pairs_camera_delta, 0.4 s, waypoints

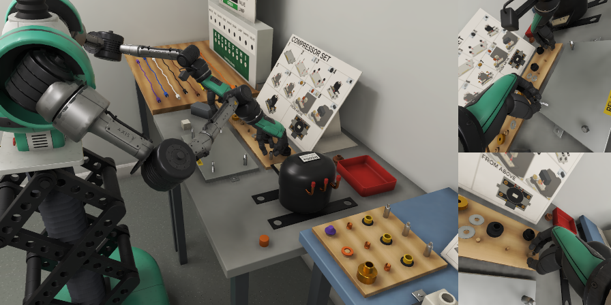R 127 -5 1185, 1 84 54, 99 -6 8, 17, tips 15 31 124, 24 63 125, 6 63 125, -10 40 66, -21 39 60. L -30 -124 1302, 1 84 54, -97 -12 22, 1, tips 15 -38 124, 24 -56 126, 6 -52 124, -10 -43 56, -22 -42 51. Base. Camera 1485, -1 -84 -55

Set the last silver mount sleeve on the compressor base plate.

R: position x=+0 y=+2 z=+1 rotation rx=+0.1 ry=-0.1 rz=-0.2 grip=-12 thumb thumb_x=+0 thumb_y=+6 thumb_z=+0 index index_x=+0 index_y=-7 index_z=+0 middle middle_x=+0 middle_y=-8 middle_z=+0 ring ring_x=+0 ring_y=+0 ring_z=+0 little little_x=+0 little_y=+0 little_z=+0 | L: position x=+3 y=+5 z=+5 rotation rx=+0.3 ry=-0.5 rz=+0.3 grip=-1 thumb thumb_x=+1 thumb_y=-6 thumb_z=-2 index index_x=-2 index_y=+7 index_z=-3 middle middle_x=+1 middle_y=+1 middle_z=+0 ring ring_x=+0 ring_y=+0 ring_z=+0 little little_x=+0 little_y=+0 little_z=+1 | base forward=+1 left=+0 turn_left=+0.0
